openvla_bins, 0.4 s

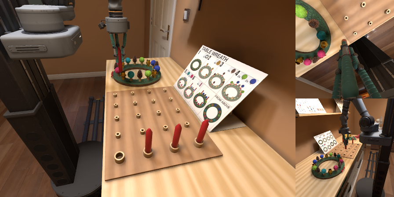R -152 -211 751, -3 83 55, 37 52 -77, 21. Base. Camera 457, 3 -83 -56

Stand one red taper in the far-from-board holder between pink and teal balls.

118 80 187 128 128 128 34 128 128 128
